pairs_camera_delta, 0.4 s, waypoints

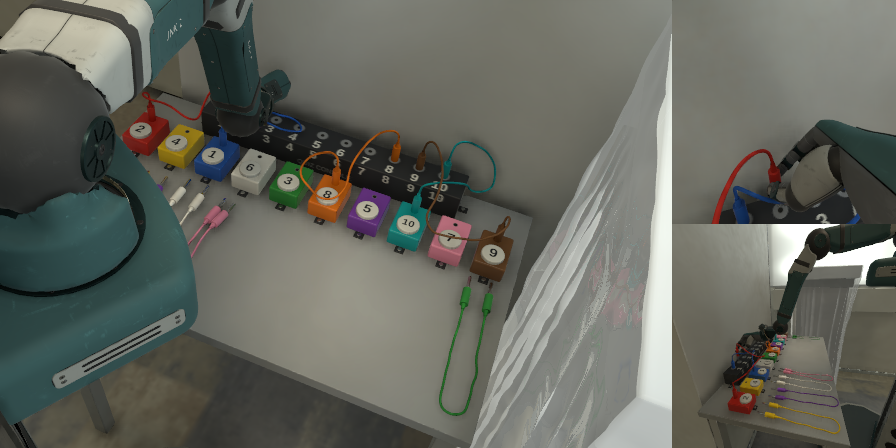R -155 -260 1299, -43 -8 90, 82 -46 35, 3, tips 14 33 124, 16 58 125, 7 45 63. Base. Camera 1653, 9 -66 -75

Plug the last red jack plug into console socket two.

position x=+0 y=+8 z=+8 rotation rx=+0.0 ry=+0.0 rz=-0.1 grip=-3 thumb thumb_x=+2 thumb_y=+8 thumb_z=-2 index index_x=+1 index_y=-6 index_z=-2 middle middle_x=+0 middle_y=+0 middle_z=+0 | base forward=+0 left=+0 turn_left=+0.0
